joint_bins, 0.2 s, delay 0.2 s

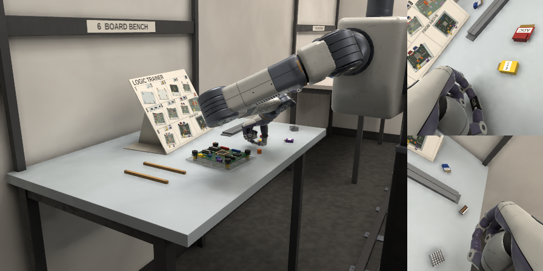R joints 39 75 -38 130 55 -75 50, 472 -310 163, 0 0 -100, 100 0 0, 0, tips 17 40 105, 19 52 107, 6 44 64, -10 43 57, -22 41 52. L joints 61 31 -94 123 20 -86 88, 434 33 12, 2 0 -100, -99 14 -2, 9, tips 17 -29 107, 18 -63 108, 7 -44 65, -10 -41 58, -22 -41 53. Torso joints 675. Base. Camera -324 1189 433, 64 -72 -27, -75 -66 0

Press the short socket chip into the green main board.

128 128 128 128 128 128 128 0 128 127 128 128 129 128 128 128 130 128 127 130 128 128 129 137 139 128 133 141 151 101 0 128 128 128 128 128 128 128 127 128 127 127 127 128 128 127 128 128 128 128
